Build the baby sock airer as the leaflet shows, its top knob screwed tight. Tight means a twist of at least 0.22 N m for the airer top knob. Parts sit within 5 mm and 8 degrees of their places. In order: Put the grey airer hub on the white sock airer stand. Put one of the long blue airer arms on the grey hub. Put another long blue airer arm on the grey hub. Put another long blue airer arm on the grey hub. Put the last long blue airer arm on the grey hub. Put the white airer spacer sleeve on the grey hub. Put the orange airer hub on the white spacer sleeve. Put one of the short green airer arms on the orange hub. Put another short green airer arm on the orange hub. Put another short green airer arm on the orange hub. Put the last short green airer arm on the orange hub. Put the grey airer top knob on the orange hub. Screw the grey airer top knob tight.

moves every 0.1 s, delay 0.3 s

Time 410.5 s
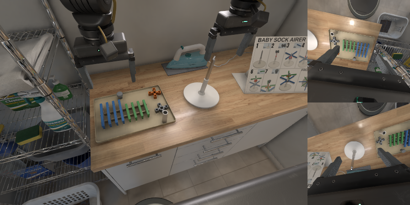C549 R559561357500600500403500477110e602487312 L471566330500600500403500477110e436470276 E486549

hold
R500498500 L500498500
R500492500e500492500 L500492500e500492500
R500484500e500484500 L500484500e500484500
R500477499e500478500 L500477499e500478500
R500472499e499475498 L500473499e500476498
R499472499e498475498 L500472499e500476498
R499476500e499477499 L500476500e500477499
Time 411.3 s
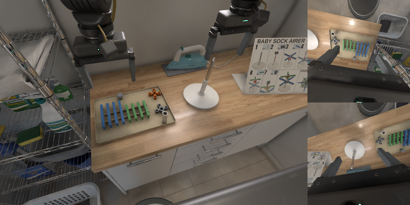C549 R559561357500600500403500477110e602486312 L471565330500600500403500477110e436469276 E486549

R500479500e500479501 L499479500e500479500
R500480501e501479501 L500480501e500479501
R500478500e500478500 L500478500e500478500
R500478500e500478500 L500478500e500478500
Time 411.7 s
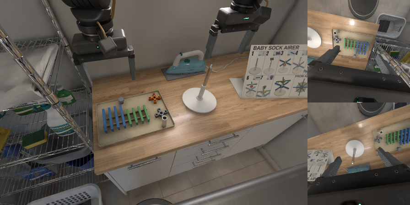C549 R559560357500600500403500477110e602485312 L471564330500600500403500477110e436468276 E486549

R500478499e500478500 L500478499e500478500
R500481499e501480501 L500481499e500479502
R500486500e502483502 L500486500e500482503
R500493500e502491502 Le500489503
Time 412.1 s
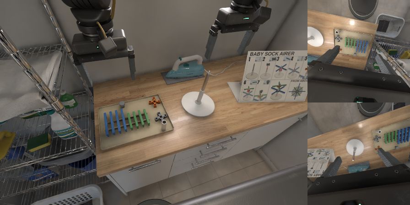C549 R559560357500600500403500477110e602485312 L471564330500600500403500477110e436468276 E486549

hold
hold
hold
hold
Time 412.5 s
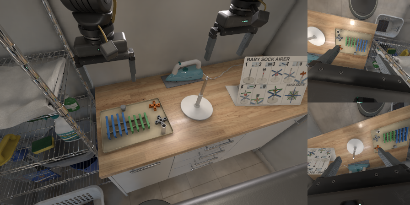C549 R559562357500600500403500477110e603488313 L471566331500600500403500477110e436470277 E486549

hold
B500500503
B499500510
B498500522
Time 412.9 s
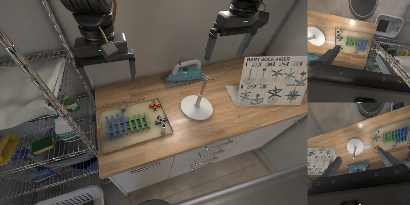C549 R559562357500600500403500477110e603487313 L471566331500600500403500477110e436470277 E486549

R498500500 L498500499 B498500534
R496499500 B498500544
B497500553
L497500500 B496500562
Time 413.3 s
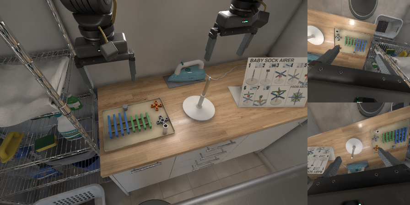C549 R559562357500600500403500477110e600487314 L471566330500600500403500477110e434470275 E486549

B495500569
B495500574
R499499499 L500499498 B495500576
B494500578
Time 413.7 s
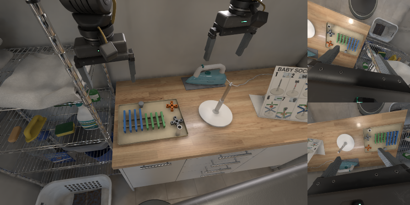C549 R559562357500600500403500477110e600487315 L471566330500600500403500477110e434470274 E486549

B494500578
B495500577
B496500574
B495500569
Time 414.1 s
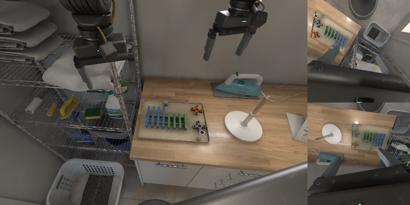C549 R558562357500600500403500477110e599487315 L471566330500600500403500477110e434470274 E486549

B496500562
B496500553
R502500499 B497500543
R502500499 B498500533
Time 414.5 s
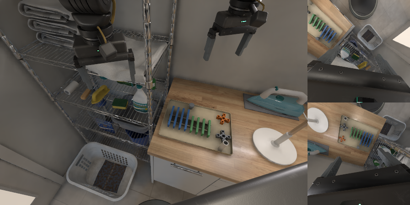C549 R558562357500600500403500477110e600487315 L471566330500600500403500477110e435470275 E486549

R502500499 B499500521
R502500500 L502500501 B499500510
R503500500
hold
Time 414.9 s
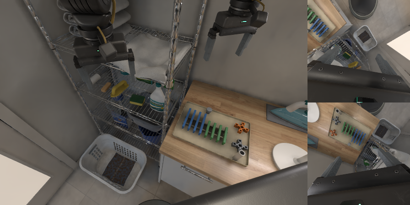C549 R559561357500600500403500477110e602487313 L471566330500600500403500477110e436470276 E486549

R501500499
hold
L499500500
hold
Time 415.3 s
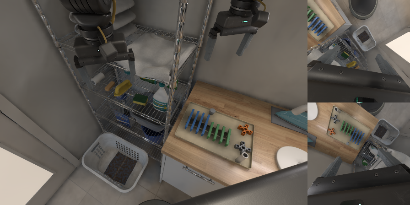C549 R559562357500600500403500477110e602487312 L471566330500600500403500477110e436470276 E486549

hold
hold
hold
E488499
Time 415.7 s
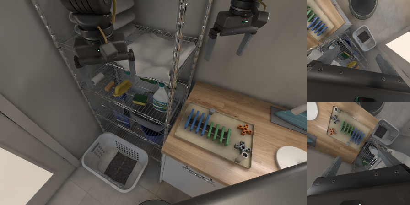C549 R559562357500600500403500477110e603487312 L471566330500600500403500477110e436470277 E486549

E463498
E429496
E397494
E373493
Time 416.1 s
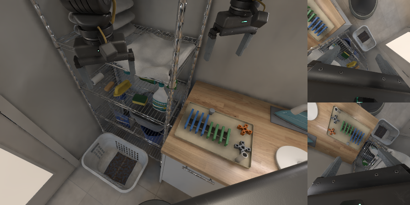C549 R558562358500600500403500476110e602487313 L470566330500600500403500476110e435470276 E485549

E361492
E363492
E377493
E403494
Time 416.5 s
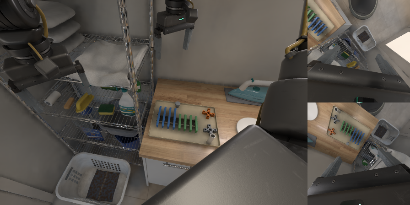C547 R508562370500600500418500442110e565488345 L436566312500600500418500442110e424470249 E464548

E438496
hold
hold
hold
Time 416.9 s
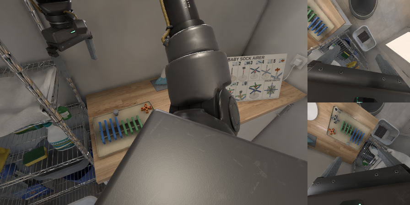C545 R430563351500600500464500407110e491488362 L402567263500600500464500407110e427471204 E430546

hold
hold
hold
R507498502500499500460e508495499
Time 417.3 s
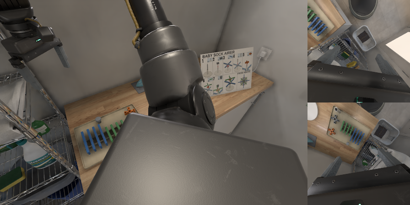C545 R422563346500600500471500404110e482488361 L400567256500600500471500404110e429471199 E426546

R515495506500496500460e518490499
R530493512500489500460e533486500
R545492517500481499460e546485502
R557494522500474499460e557490505
R564495525500467498463e563492504
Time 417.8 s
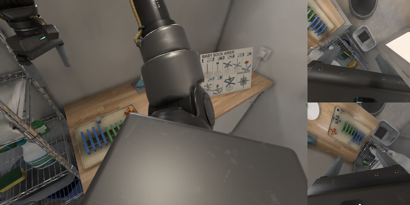C545 R428561348500600500478500403084e490485361 L400567256500600500471500404110e430471199 E426546

R566499527500462498500e564496502
R566502528501459498500e564497497
R566508528501456497500e562500493
R564512527502455497500e557502490
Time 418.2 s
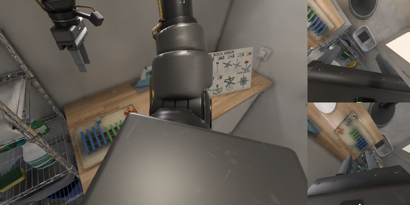C545 R451560357501600500521500402032e513482362 L400567256500600500471500404110e429471199 E426546

R560518527502455498500e553508492
R556525526502456498500e549515497
R549533525502457498500e540516498
R542540524503458498500e535521502
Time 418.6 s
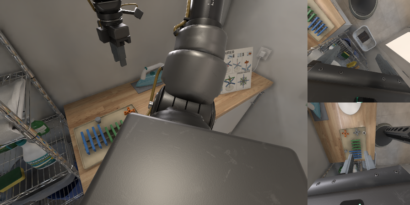C545 R478564368502600503574500433032e538484360 L400567256500600500471500404110e429471199 E426546

R534547521503459499500e529530510
R527555518503459499500e525538517
R520562516503459500500e517542520
R513567514503460500500
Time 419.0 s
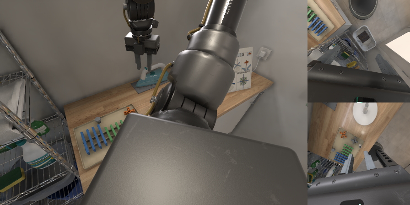C545 R495580377500600506599501485032e553494361 L400567256500600500471500404110e429471199 E426546

R506569510502463500500
R501570507502468500500
R496571505502476500500
R492570502502484500500
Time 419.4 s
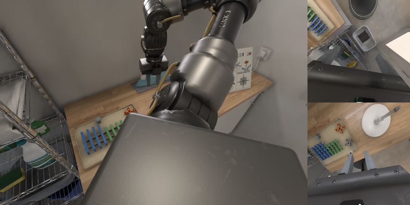C545 R501607382496600507592501539032e558511369 L400567256500600500471500404110e429471199 E426546

R488569499
R484567496
R478562490501500500500
R474553484
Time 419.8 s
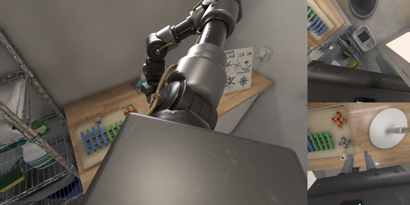C545 R498635383494600507579501561032e551528380 L400567256500600500471500404110e429471199 E426546

R472538478
R473523476
R479514480
R487511486
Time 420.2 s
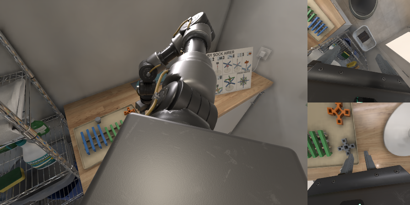C545 R488657377494600507579500562032e538549386 L400567256500600500471500404110e429471199 E426546

R494507493
R498504497
R500502500
hold
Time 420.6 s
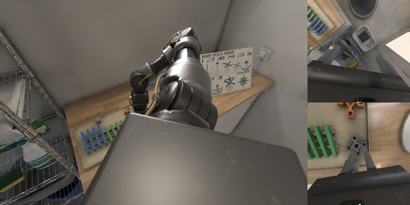C545 R482662372494599508579500561032e533557388 L400567256500600500471500404110e430471199 E426546

hold
hold
R501505497
R503511495
R504518495
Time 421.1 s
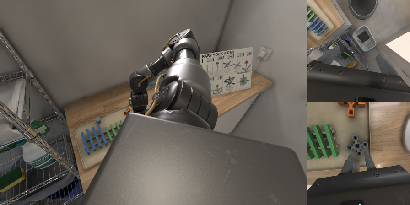C545 R482662371494599508579500561032e532558388 L400567256500600500471500404110e429471199 E426546

R503521496
R502519497
R501513498
hold
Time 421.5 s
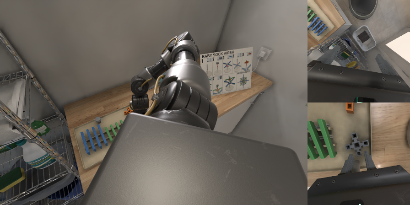C545 R483669369494599508579500561032e531562388 L400567256500600500471500404110e429471199 E426546

R500502500
hold
R500500500500500501468
hold
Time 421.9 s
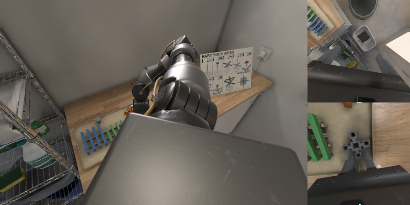C545 R483673369494599508579500561032e530564387 L400567256500600500471500404110e429471199 E426546

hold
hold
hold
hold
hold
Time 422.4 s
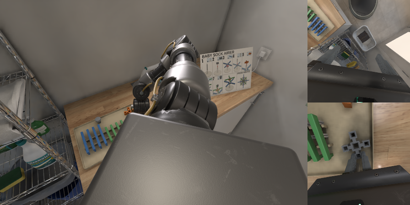C545 R483673369493599508579501561016e530564387 L400567256500600500471500404110e429471199 E426546

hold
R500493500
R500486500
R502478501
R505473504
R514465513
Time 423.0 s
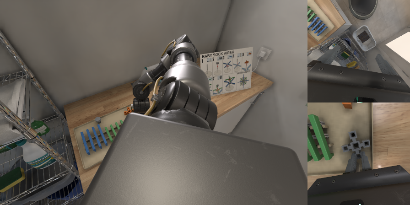C545 R483670369493599508579501561016e531562387 L400567256500600500471500404110e429471199 E426546

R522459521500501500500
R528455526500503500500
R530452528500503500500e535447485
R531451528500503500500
